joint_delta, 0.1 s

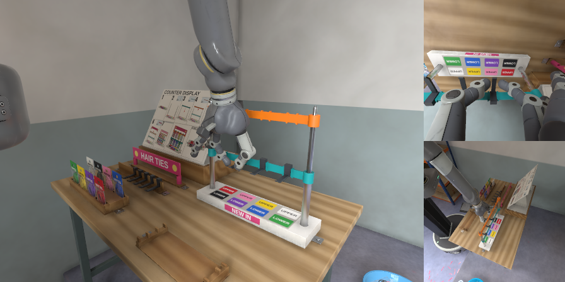R joints 36 41 11 117 -19 7 -78, 563 -233 159, 30 -6 -95, 44 90 8, 15, tips 0 -20 176, 30 116 164, 0 18 178, -30 113 166. Torso joints 868. Base. Camera -41 -343 375, 93 26 -25, 26 -96 -1

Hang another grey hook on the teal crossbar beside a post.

R482463498533506503514501t500500500i500508494m500500500r500507495 B500500500
